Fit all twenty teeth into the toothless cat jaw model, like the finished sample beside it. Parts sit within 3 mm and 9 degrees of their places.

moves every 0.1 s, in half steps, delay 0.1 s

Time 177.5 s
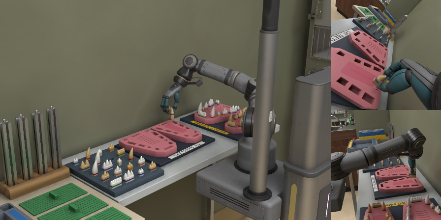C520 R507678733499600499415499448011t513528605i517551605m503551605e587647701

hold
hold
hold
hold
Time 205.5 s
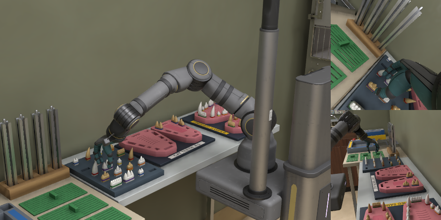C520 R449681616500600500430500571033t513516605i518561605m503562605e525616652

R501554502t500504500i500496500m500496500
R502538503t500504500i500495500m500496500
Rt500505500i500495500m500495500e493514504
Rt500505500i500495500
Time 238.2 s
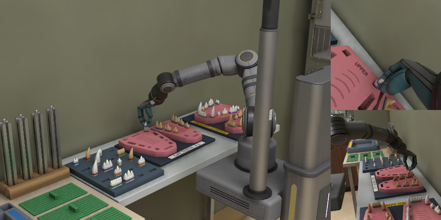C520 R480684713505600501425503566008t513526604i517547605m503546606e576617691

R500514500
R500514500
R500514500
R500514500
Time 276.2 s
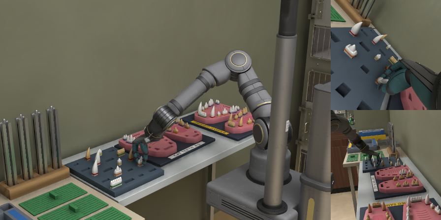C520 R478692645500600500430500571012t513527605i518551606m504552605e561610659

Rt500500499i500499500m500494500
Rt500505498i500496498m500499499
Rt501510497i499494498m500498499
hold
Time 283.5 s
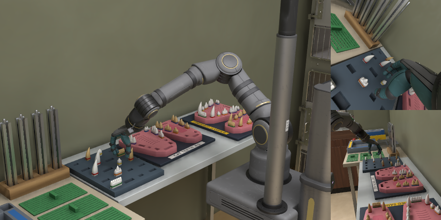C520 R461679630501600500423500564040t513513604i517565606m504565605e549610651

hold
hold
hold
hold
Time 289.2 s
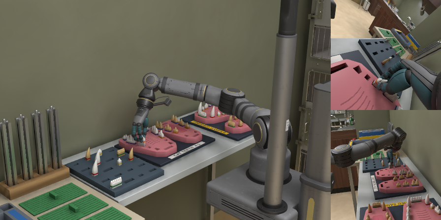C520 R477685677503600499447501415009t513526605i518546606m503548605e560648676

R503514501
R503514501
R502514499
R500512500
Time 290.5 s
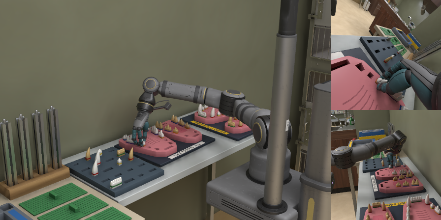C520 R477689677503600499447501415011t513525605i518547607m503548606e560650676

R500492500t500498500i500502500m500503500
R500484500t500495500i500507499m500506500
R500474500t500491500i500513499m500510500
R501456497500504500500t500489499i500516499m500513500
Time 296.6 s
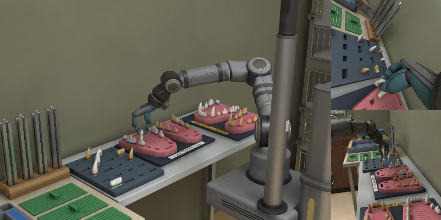C520 R479673667501600499400501509005t513528605i518548605m503544605e582619672

R576500583501428502500
R576504581500428500500
R573518578500430500500
R567540572500430500500e507580517
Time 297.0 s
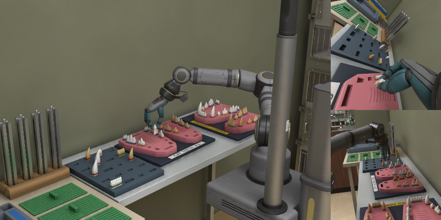C520 R491673680500600500404500473005t513528605i517548606m503544605e591634678

R556554560498438501500
R542556545500452500500
R528544528500468500500
R515526514
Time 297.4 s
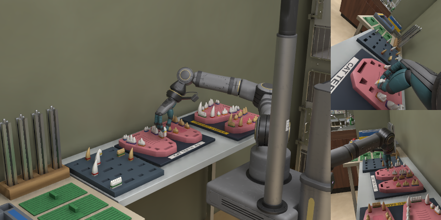C520 R499680689500600499417500445005t513528605i517548606m503544605e592645680

hold
hold
hold
R500500500
hold
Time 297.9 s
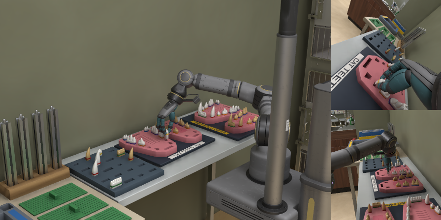C520 R500683690500600500420500440005t513528605i517548606m503544605e592647680

R498502501502502499500
R496504500503506498500
R496506500502508496500
R496510500502508496500
R498512501
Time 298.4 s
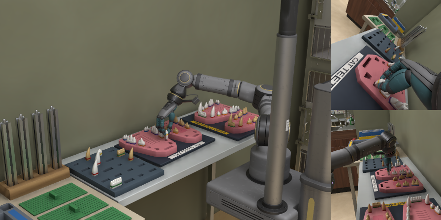C520 R500683690501600501418501443005t513528605i517548606m503544605e592646680

R498514501
R500514500
R500514500
R500514500
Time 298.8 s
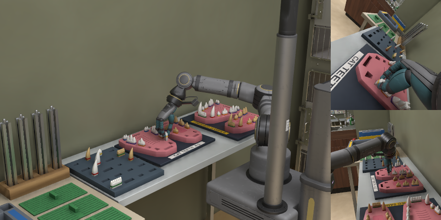C520 R500686690502600501417502444005t513528605i517548606m503544605e592646680

R500514500
R500514500
R500514500t499507498
R500512500
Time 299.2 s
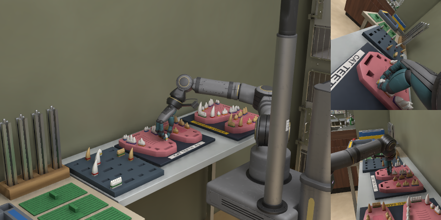C520 R500688690502600501417502444005t513528605i517548606m503544605e592647680

hold
hold
hold
Rt500505499i500496499m501498499
R500498500t500502500i500499500m500499500
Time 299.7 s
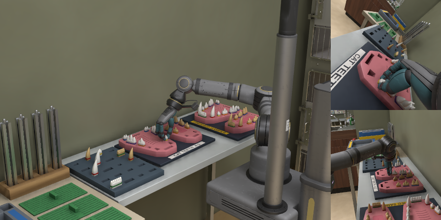C520 R500689690502600501417502444005t512528605i517548606m503544605e592648681

Rt500499500i500501500m500501500
R500496500t500499500i500502500m500502500
Rt500498500i500502500m500502500
R500494500t500498500i500503500m500503500
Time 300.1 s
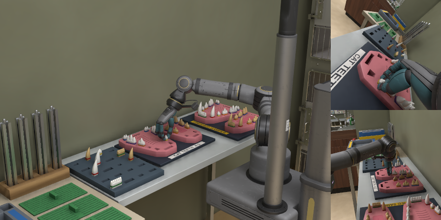C520 R500689690502600501417502444009t512526605i517550606m503545605e592648680

R500486500t500495500i500505500m500507500
R500474500t500490500i500510500m500514500
R495456499500504500500t500488500i500513500m500516500e499488498
R487442494500510500500t500492500m500513500
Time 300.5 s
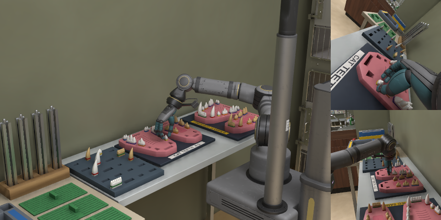C520 R500686690502600501417502444023t512520605i518557606m503555605e592647680

R467448487501526502500
R446462478501542502500m501503500
R422480469501556502500
R404492461499564503500
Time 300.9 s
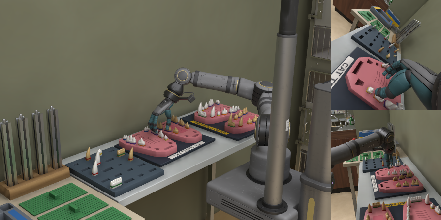C520 R495679688502600501410502456038t512514605i518565606m503565605e591643680

R391498455499568503500e442444487
R385498453499572503500e425438481
R381498451499572503500e410434471
R381498451500572504500e399432461
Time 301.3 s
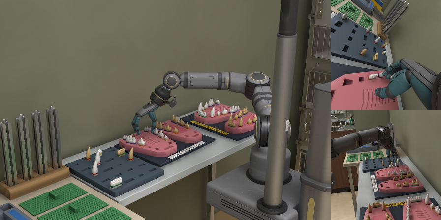C520 R479679682502600500401502490038t512514605i518565606m504565605e583634679

R381498451502572503500e389438451
R381498451502574503500e378450441
R381498451502574503500e370466432
R381498451502574503500e367484422
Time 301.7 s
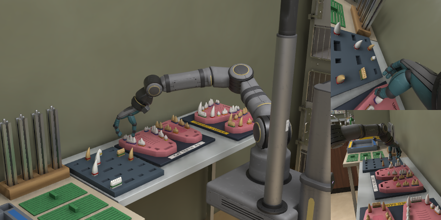C520 R461679674502600500404502527038t512514605i518565606m504565605e566625672

R389496456502572503500e369502416
R401496460502568503500e379516415
R422496469502556503500e404522426
R445498476502542503500
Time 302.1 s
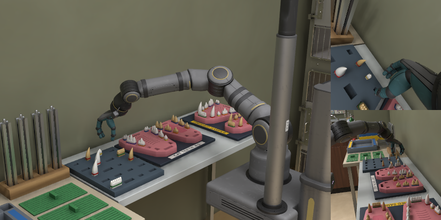C520 R444679668501600499420501560038t512514605i518565606m504565605e547624661

hold
R487500494501514502500
hold
hold
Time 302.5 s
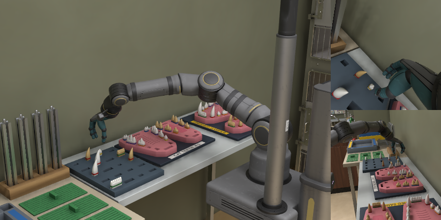C520 R439679665500600500430500571038t512514605i518565606m504565605e538627654

hold
hold
R503524501502500499500t501507500i500493500m500495500
R504548502
R504568502t501507500i500493500m500495500
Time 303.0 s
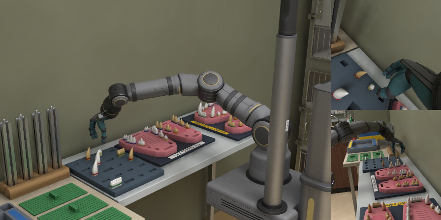C520 R438679665500600500430500572037t512515605i517564606m504564605e537627654

R503570501t500507500i500493500m500495500
R501556502t500506500i500493500m500495500
R502538499t500506499i500493499m500495500
Rt500506499i500492499m500495500
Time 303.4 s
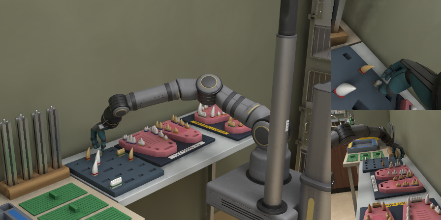C520 R439689665500600501430499572020t513523605i517554606m504557605e537630654

Rt500506500i500493500m500495500
R501502502t500504500i500495500m500495500
Rt500499500i500500499m500495500
Ri500501499m500495500
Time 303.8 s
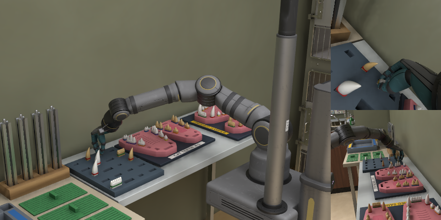C520 R439692665500600501430499572010t513528605i518549606m504551605e536630654

Rm500494500
Rm500494500
Rt500505499i500498499m500499499
R501496502t500507498i500497499
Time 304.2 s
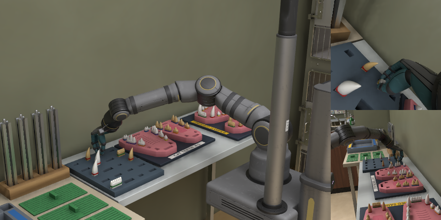C520 R439692665500600501430499572009t513526605i518550605m504546606e536631654

R503484501
R504468502500496500500m500499499
R511440503500488500500t500505499i500496499m500497499e519480512
R519418505499474498500
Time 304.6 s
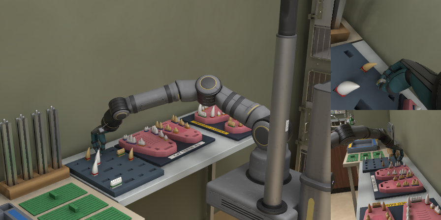C520 R439690665500600501430499571007t513529604i518549605m504548605e537630654

R534408506499458498500
R547412510500444500500m500498499
R560434512500434500500
R565458513498428501500t501507498
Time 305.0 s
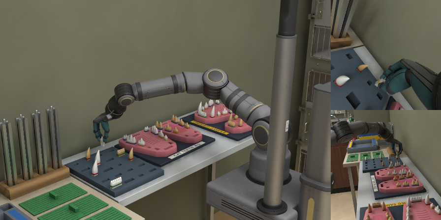C520 R443678666501600501419500558007t513528605i518548605m504547605e544625659

R568478514497426499500i499496499e585510564
R570490513497426499500m500498499e580528562
R571496515498426501500t501507498e573542559
R571498515498426501500i500495498e569550552
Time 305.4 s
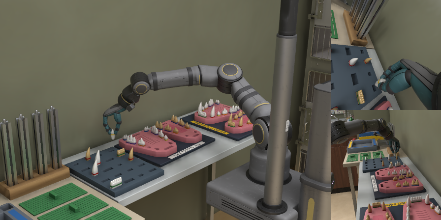C520 R453673668501600500403501524007t513529604i518549605m503547605e557624668

R571498515498426501500e558556545
R569498516500426500500
R568498514500426500500
R568498514500424500500
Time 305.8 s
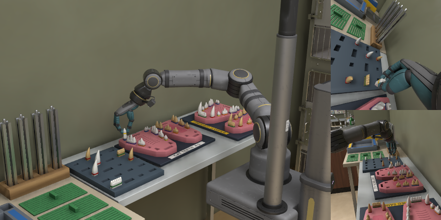C520 R463673670501600500401501486006t513529604i518548605m503547605e567631675

R570500513498424501500
R570500513498424501500
R568504514498426501500e509544511
R565508513500428500500e498538508
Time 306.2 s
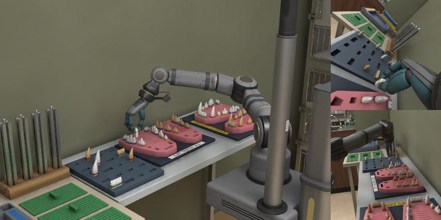C520 R474673672500600500414500449006t513529604i518548605m503547605e571638678

R554528510499434498500
R543548507499444498500
R528554505499462498500
R517550502500478500500t501505499i499496499
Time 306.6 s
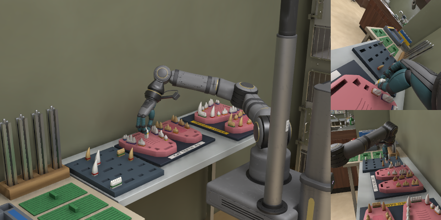C520 R482676673500600500437500422006t513529604i518548605m503547605e571644679

R508534502
hold
R501508502500498500500
hold
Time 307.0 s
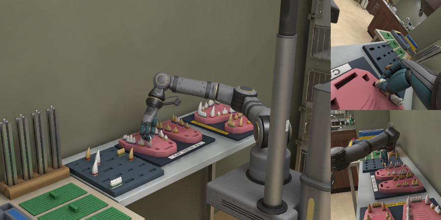C520 R484683674500600500445500417007t513528605i518548605m503547605e572647680

hold
hold
R500498500500502500500
R500500500498510497500
R500502500495520496500
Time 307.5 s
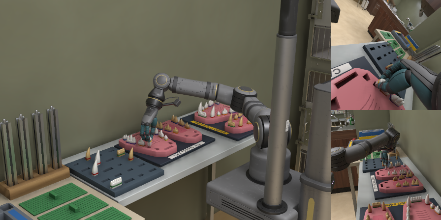C520 R484683674500600499445500417007t513528605i518548605m503547605e571648680

R500506500495520496500
R500510500
R500512500
R500514500
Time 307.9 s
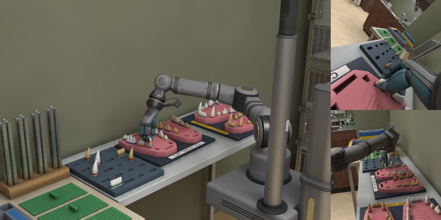C520 R484684673502600497438499422007t513528605i518548605m503547605e573647680

R500514500
R500514500
R500514500
R500514500
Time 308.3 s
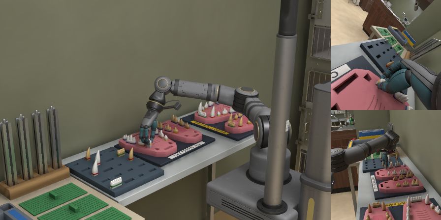C520 R484686673502600497437499422007t513528605i518549605m503547605e573648680

R500514500e498514501
R500512500m500499500
R500508500
hold
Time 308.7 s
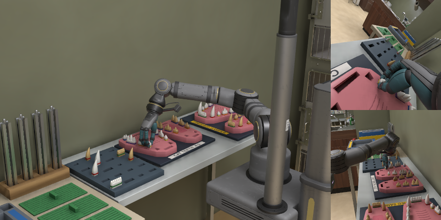C520 R484688673502600497437499422007t513528605i518549605m503547605e573650680

hold
hold
Rt500504499i500497499
Rt500501500i500499500m500499500
R503496501t500499500i500501500m500501500
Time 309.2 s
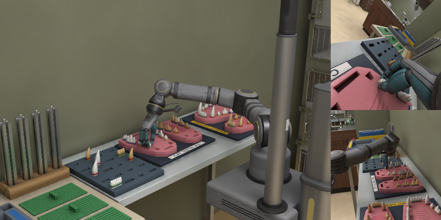C520 R484689673502600497437499422007t513528605i518549605m503547606e573650680

Rt500499500i500501500m500502500
R501494502t500498500i500502500m500503500
R500494500t500497500i500503500m500503500
R500486500t500495500i500506500m500507500
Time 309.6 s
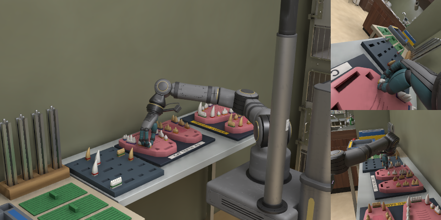C520 R484689673502600497437499422010t512527605i518550606m503549606e573650680

R499474498500502500500t500490500i500510500m500512500
R495456499500512500500t500489500i500512500m500514500
R489442497500524500500
R481448495500542500500
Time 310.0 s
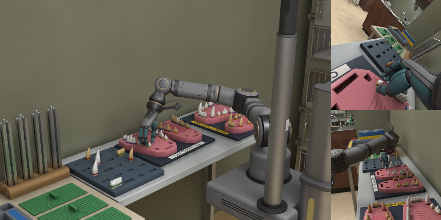C520 R484685673502600497436499423029t512518605i518559606m503559606e573649680

R474462492502556499500e522466499
R468480488502566499500
R462490487503570501500
R460496486501572502500
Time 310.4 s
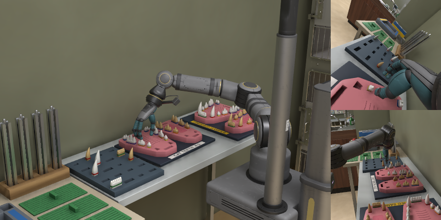C520 R481679672502600498419500441038t512514605i518564606m503565606e576643680

R460498486501572502500
R460500486501574502500e497438483
R460500486501574502500e487432477
R459498485501574502500e476428470
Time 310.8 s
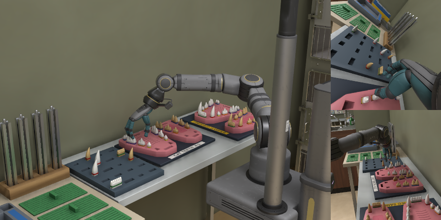C520 R474679670501600498403501475038t512514605i518564606m503565606e577635678

R459498485501572502500e465424463
R459498485501572502500e454428457
R460498486503572501500e447434452
R460498486503574501500e439444450
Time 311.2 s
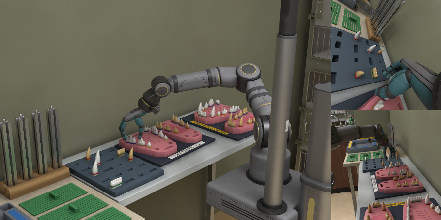C520 R468679668501600499401501513038t512514605i518564606m503565606e572624673

R460498486503574501500
R462496487501572502500
R465496488501568502500
R474496492501556502500
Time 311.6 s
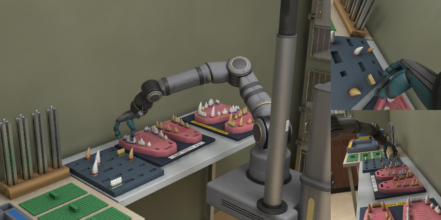C520 R462679666501600499413501549038t512514605i518564606m503565606e562616666

R481496495501542502500
R489498497501526502500
hold
hold
